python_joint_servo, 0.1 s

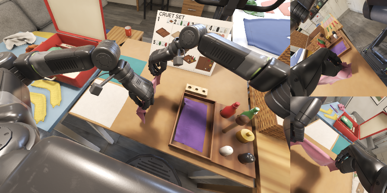R joints 84 8 -84 74 97 -59 -27, 480 122 180, 0 0 -100, 3 100 0, 0, tips 15 44 122, 20 57 125, 4 54 125, -12 50 121, -28 53 109. L joints 68 61 -69 132 96 -64 -26, 300 128 181, 0 0 -100, 3 100 0, 0, tips 16 -45 122, 21 -58 125, 4 -54 124, -13 -52 122, -28 -53 110. Torso joints 290. Base. Head 20 54. Camera 81 27 608, 51 20 -84, 34 -94 -1
right.servo_j([1.472, 0.146, -1.464, 1.295, 1.695, -1.023, -0.477])
right.gripper.move(0.000)
right.move_thumb(0.015, 0.044, 0.122)
right.move_index(0.020, 0.057, 0.125)
right.move_middle(0.004, 0.054, 0.125)
right.move_ring(-0.012, 0.050, 0.121)
right.move_little(-0.028, 0.053, 0.109)
left.servo_j([1.190, 1.065, -1.208, 2.297, 1.683, -1.109, -0.460])
left.gripper.move(0.000)
left.move_thumb(0.016, -0.045, 0.122)
left.move_index(0.021, -0.058, 0.125)
left.move_middle(0.004, -0.054, 0.124)
left.move_ring(-0.013, -0.052, 0.122)
left.move_little(-0.028, -0.053, 0.110)
torso.move(0.290)
base.move(0.000, 0.000, 0.000)
head.move(0.351, 0.948)

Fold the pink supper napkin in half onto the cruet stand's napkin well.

right.servo_j([1.466, 0.113, -1.464, 1.263, 1.686, -1.016, -0.478])
right.move_thumb(0.017, 0.056, 0.117)
right.move_index(0.020, 0.047, 0.121)
right.move_middle(0.004, 0.049, 0.123)
right.move_ring(-0.012, 0.051, 0.121)
left.servo_j([1.176, 1.100, -1.202, 2.293, 1.702, -1.107, -0.503])
left.move_thumb(0.017, -0.056, 0.117)
left.move_index(0.020, -0.046, 0.121)
left.move_middle(0.004, -0.052, 0.123)
left.move_ring(-0.013, -0.051, 0.122)
head.move(0.348, 0.948)
